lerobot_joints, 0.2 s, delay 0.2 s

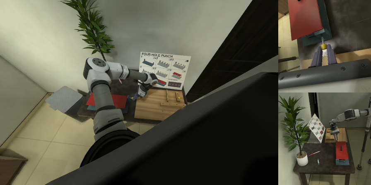R joints -1 100 121 103 90 95 30, 624 -196 64, 14 60 -79, 80 -54 -26, 15. Torso joints 660. Camera 235 -35 693, 53 -28 -80, -47 -88 0
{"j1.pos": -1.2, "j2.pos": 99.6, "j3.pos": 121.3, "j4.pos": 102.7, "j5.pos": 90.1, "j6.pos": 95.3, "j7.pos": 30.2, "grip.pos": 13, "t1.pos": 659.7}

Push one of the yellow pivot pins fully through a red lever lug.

{"j1.pos": -2.1, "j2.pos": 99.9, "j3.pos": 121.6, "j4.pos": 103.0, "j5.pos": 90.6, "j6.pos": 94.9, "j7.pos": 30.6, "grip.pos": 7, "t1.pos": 659.7}
